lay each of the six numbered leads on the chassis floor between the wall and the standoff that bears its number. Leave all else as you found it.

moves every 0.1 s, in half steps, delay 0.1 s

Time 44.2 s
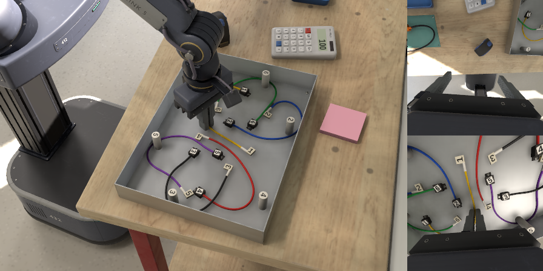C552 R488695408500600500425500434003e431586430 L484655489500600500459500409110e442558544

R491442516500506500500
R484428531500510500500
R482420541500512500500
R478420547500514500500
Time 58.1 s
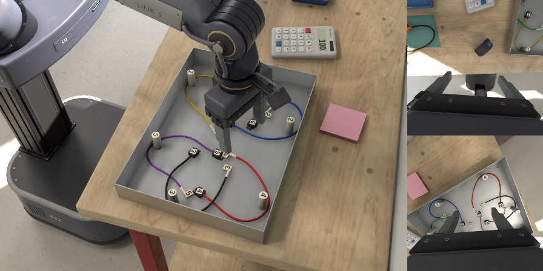C552 R504666382505600497433502426083e432593421 L484655489500600500459500409110e443558543

R478462533502468506520
R480466529502472506500
R483472523502478506500
R489484513502488504500
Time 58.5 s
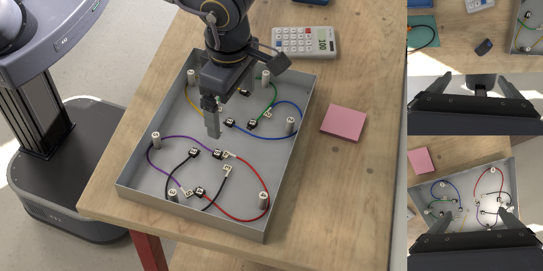C552 R500659388501600499451500413110e429587423 L484655489500600500459500409110e443558543

hold
hold
R498498500500500500500
hold
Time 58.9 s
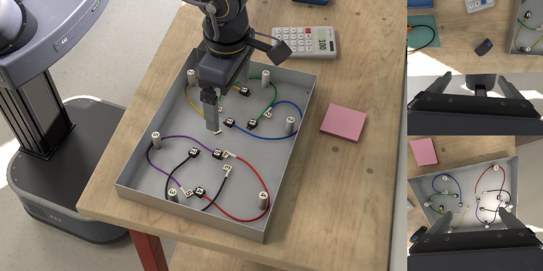C552 R499657389500600500454500411110e429587423 L484655489500600500459500409110e443558543

hold
hold
hold
hold
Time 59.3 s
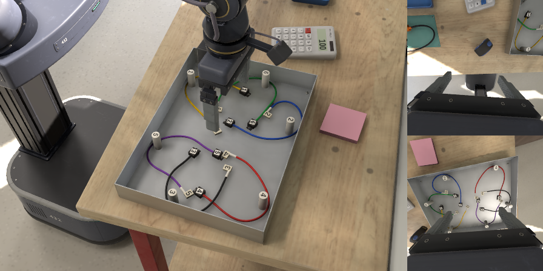C552 R499657389500600500454500411110e429587423 L484655489500600500459500409110e442558543

hold
hold
hold
hold
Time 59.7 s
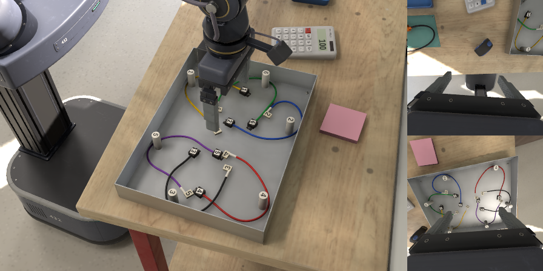C552 R499657389500600500454500411110e429587423 L484655489500600500459500409110e442558543

done
